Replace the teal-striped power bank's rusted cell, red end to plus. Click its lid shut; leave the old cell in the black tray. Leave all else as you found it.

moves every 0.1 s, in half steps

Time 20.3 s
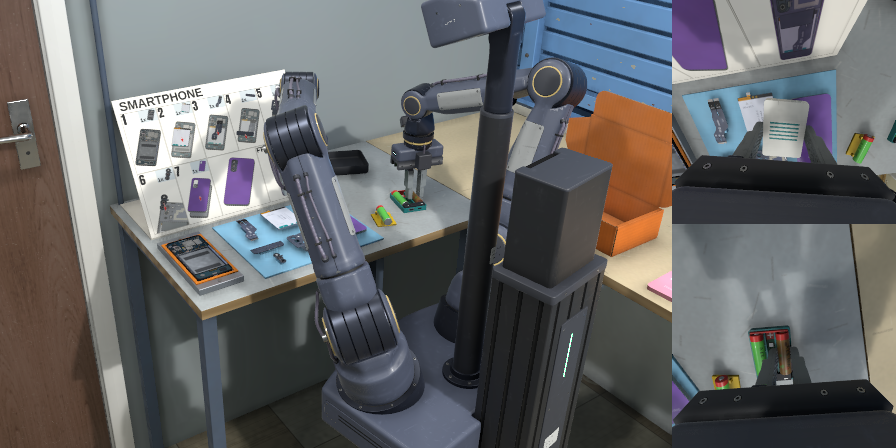C529 R549700645500600500594500533017e609617601 L483685621500600500594500533057e485622543

R499484498
R500470500
R497452502
R490444511
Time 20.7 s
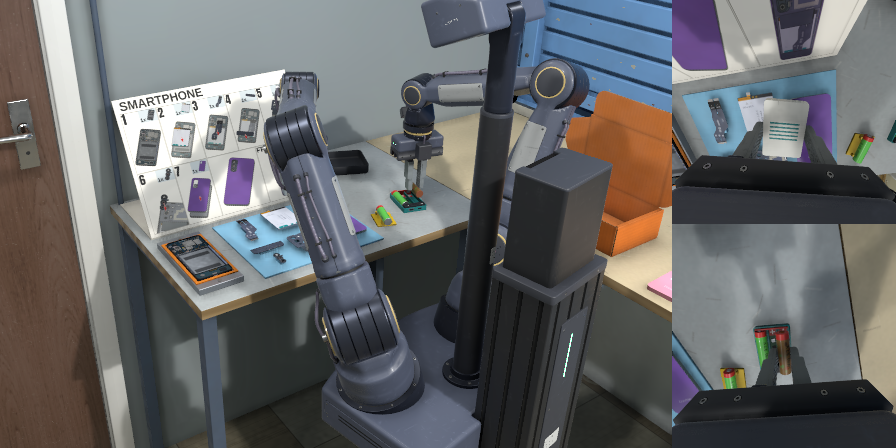C529 R548693646500600500594500533017e610617601 L483685621500600500594500533057e485622543

R469458533
R446480557500502500500
R425494577
R415498587e391504555
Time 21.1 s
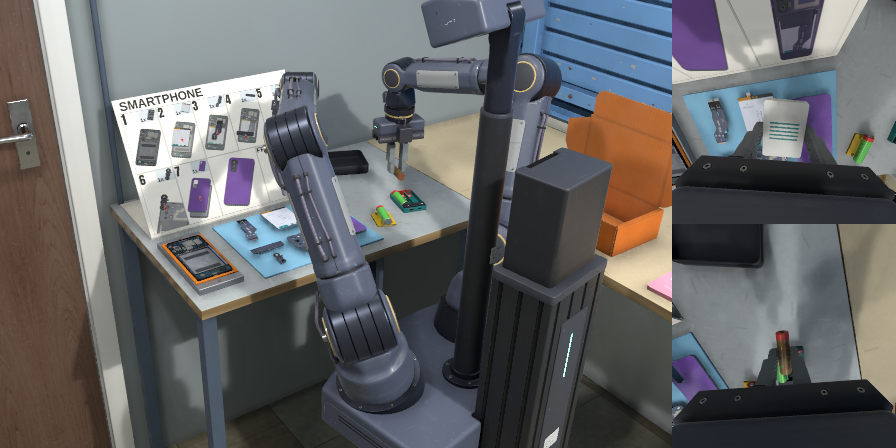C529 R536689659500600499595500532017e598616608 L483686621500600500594500533057e485622543

R412500594503502501500
R413498591503504501500
R414500593
R414500593501502502500
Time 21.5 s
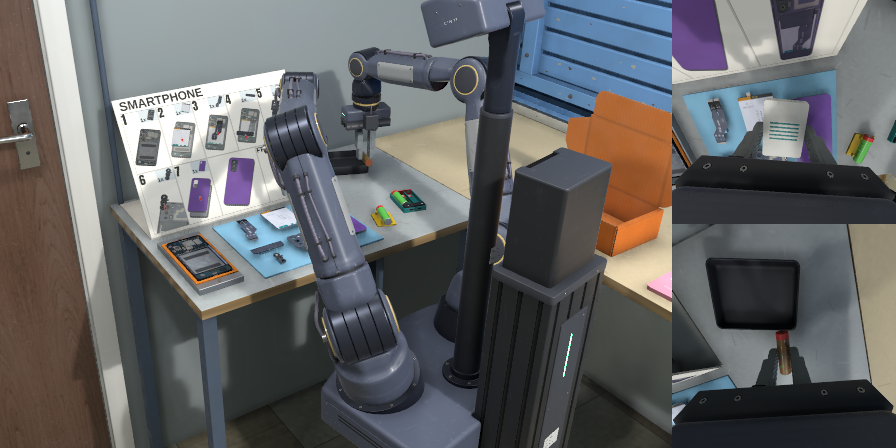C529 R520689676500600500595500531017e575621620 L483685621500600500594500533057e485622542

R419502585501502502500
R434504569
R457504545503502501500
R479502523
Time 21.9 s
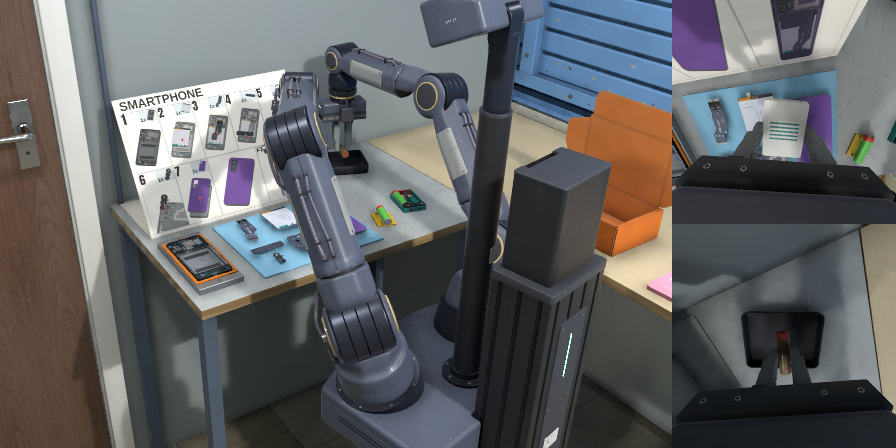C529 R506690691500600500596500529017e558633632 L483686621500600500594500533057e485622542

hold
hold
hold
R502506496
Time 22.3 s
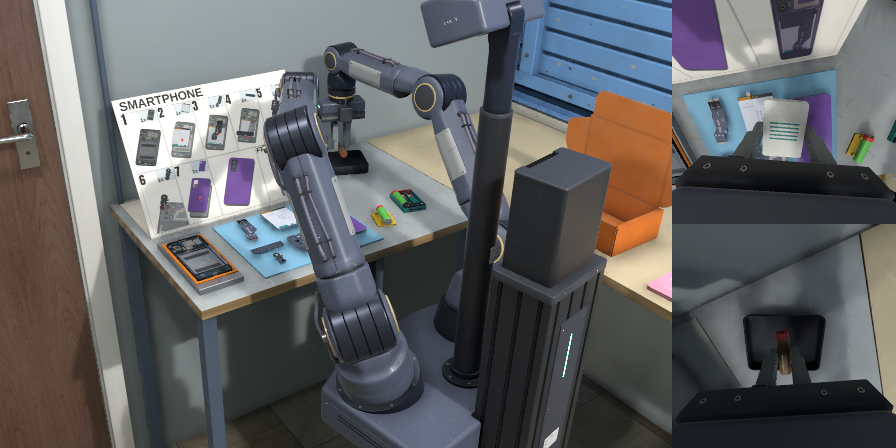C529 R506690692500600500596500529017e557634632 L483685621500600500594500533057e485622542

R501516494
R501530494
R502538496
R503536498
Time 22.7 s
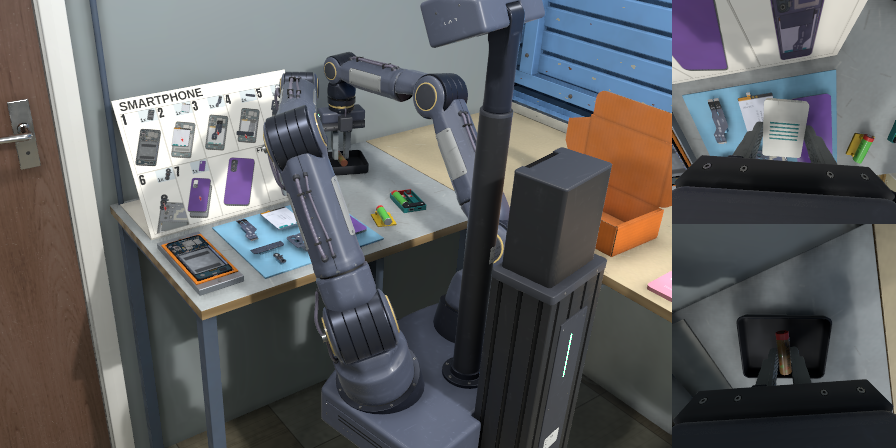C529 R506697691500600500596500529017e558634632 L483685621500600500594500533057e485622542

R502524499500500500517
R499510498
hold
R501498497
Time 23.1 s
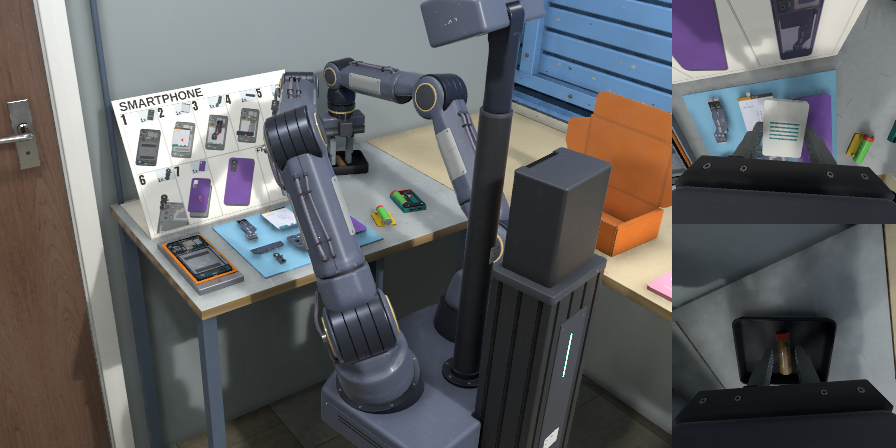C529 R506699691500600500596500529034e558634632 L483685621500600500594500533057e485622542

hold
hold
R501496497
R501486497
R501470497
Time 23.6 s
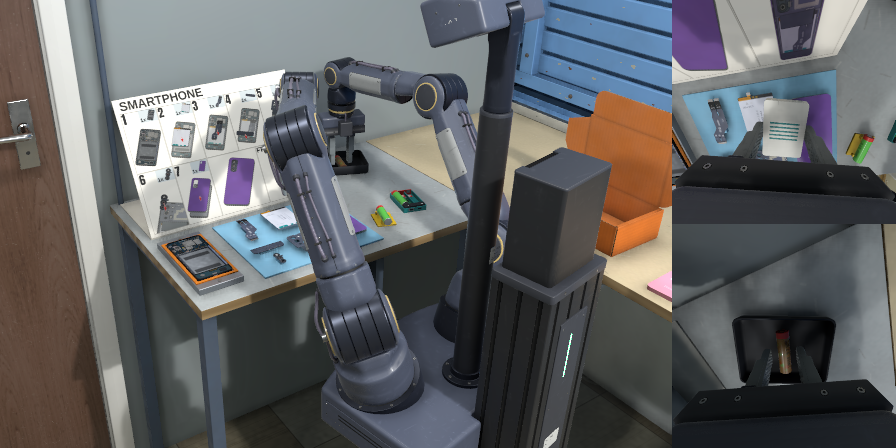C529 R506699691500600500596500529034e558634632 L483686621500600500594500533057e485622542

R503454493
R506446482
R516460453500502500500
R526480423
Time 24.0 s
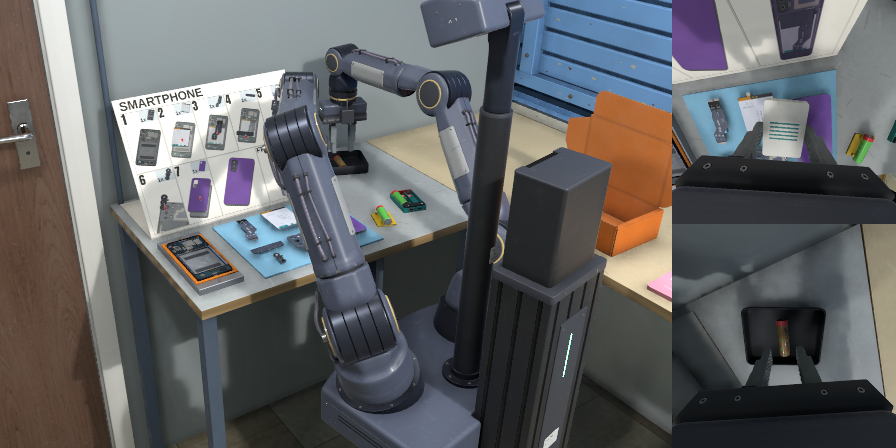C529 R506690689500600500596500529034e560630629 L483686621500600500594500533057e485622542

R537492395500504500500
R540496382500504500500
R542498373500504500500
R543498375
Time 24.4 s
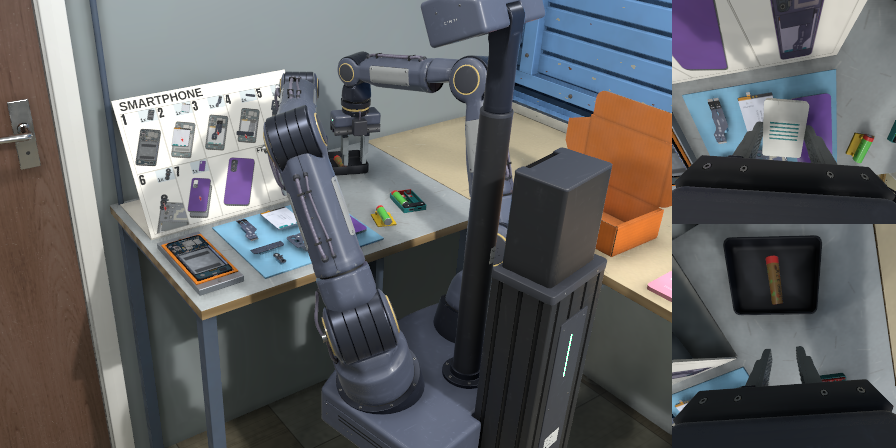C529 R515689664500600501597500526034e576619616 L483685621500600500594500533057e485622542

R544498372497504499500
R541498376497504499500
R542500373499504498500
R541500379500504500500
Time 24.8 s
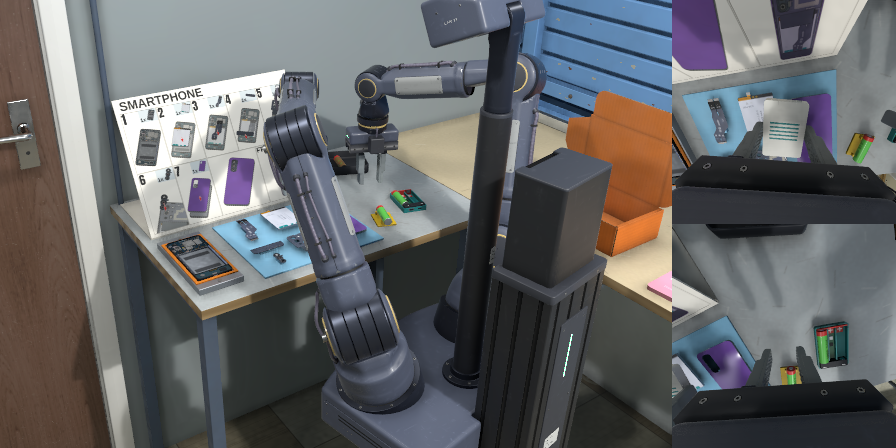C529 R523689639500600501597500524034e594615606 L483685621500600500594500533057e485622543

R537504395
R527504418497502499500
R515504451
R507502477499502498500
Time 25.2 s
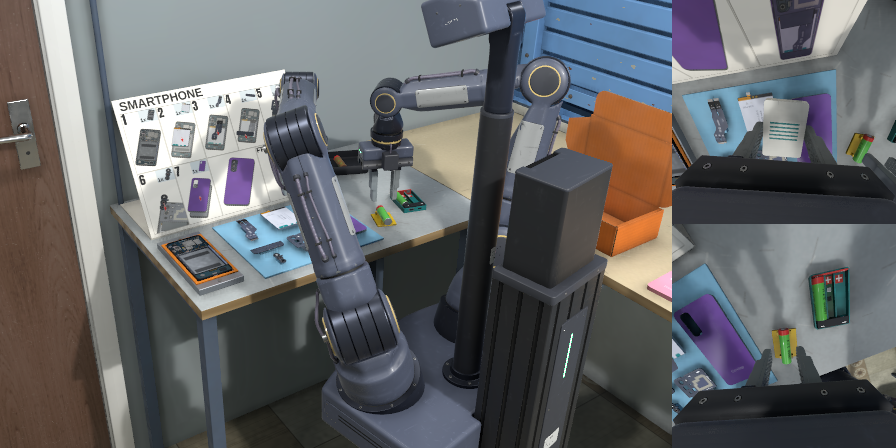C529 R529690622500600500598500522034e604616603 L483685621500600500594500533057e485622543

hold
R501498497
hold
hold
R502506499500498500500
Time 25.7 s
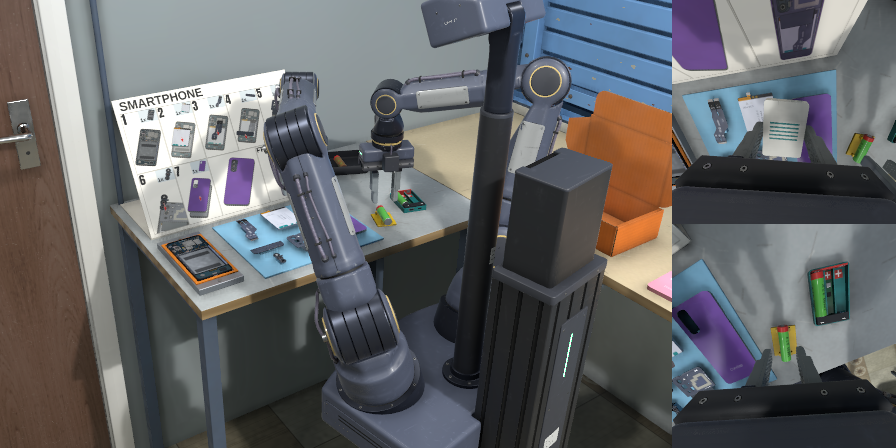C529 R529690621500600500598500522034e604616603 L483686621500600500594500533057e485622543

R502516499500496500500
R502530499
R502540499
R502534499
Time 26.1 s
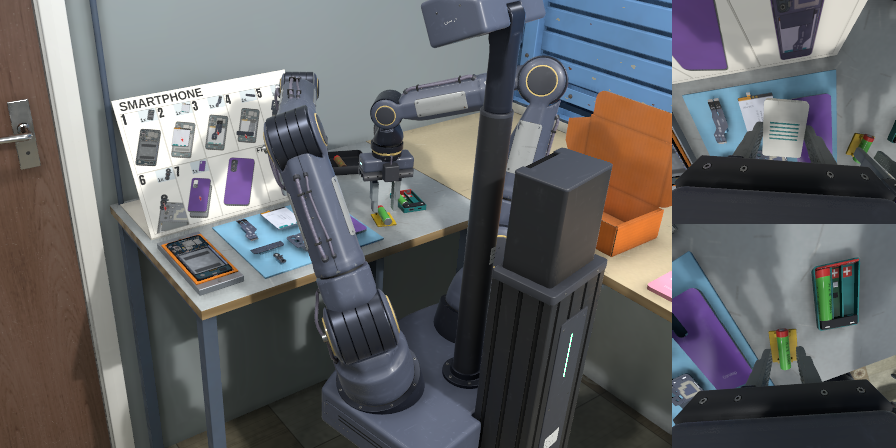C529 R530696621500600500597500523034e603616603 L483685621500600500594500533057e485622543

R501522497501500502477
R501510497
R502502499500500500500
hold
